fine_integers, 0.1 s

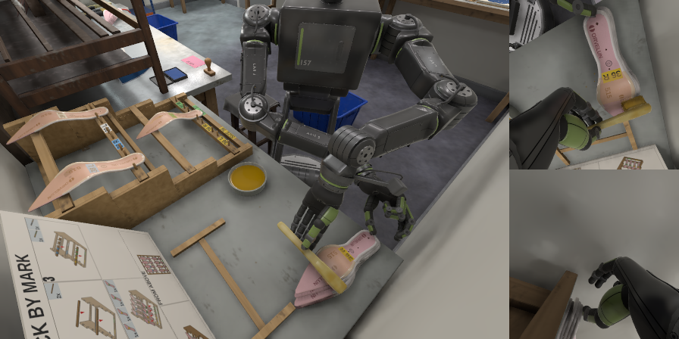R 576 218 836, 96 -1 -27, 4 99 10, 40, tips 14 19 124, 24 74 126, 6 74 125, -10 40 66, -22 39 60. L 678 34 888, 84 -35 -42, 41 -10 90, 3, tips 12 -39 123, 21 -55 127, 4 -58 126, -12 -58 121, -28 -65 110. Base. Camera 928 -15 1387, -65 -16 -75, -23 97 -1
57613,21764,83605,1085,18417,631,3985,1401,1924,12407,2359,7392,12557,629,7426,12520,-983,4008,6618,-2167,3900,5960,67828,3355,88779,16929,12095,7008,323,1183,-3860,12260,2128,-5529,12680,389,-5838,12564,-1193,-5828,12109,-2798,-6473,10960,0,0,0

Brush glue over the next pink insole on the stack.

57660,21604,83150,1157,18503,680,4135,2354,1788,12429,2346,7419,12475,625,7485,12525,-1068,4012,6633,-2135,3901,5911,66889,2433,88661,17036,11930,7121,0,1446,-5147,11847,2016,-4743,12382,390,-5802,12550,-1125,-5278,11875,-2795,-6463,10958,-4,2,1
